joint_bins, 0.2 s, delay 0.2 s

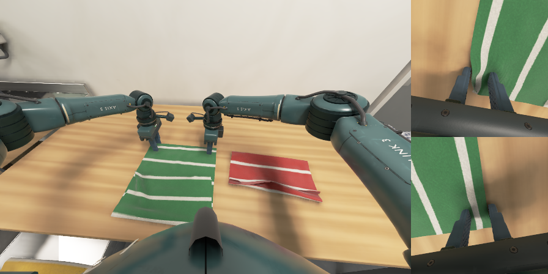R joints 89 10 -105 68 -82 74 -28, 523 -17 833, -3 6 -100, 100 -8 -4, 30. L joints 90 35 -106 75 -82 75 -56, 540 212 834, -5 -4 -100, -100 8 5, 29. Torso joints 350. Base. Head 0 43. Camera 112 0 1283, 73 0 -68, 0 -100 0

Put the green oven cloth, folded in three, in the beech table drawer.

128 129 128 130 127 128 129 53 128 129 128 129 128 128 129 53 128 128 128 128 128 128
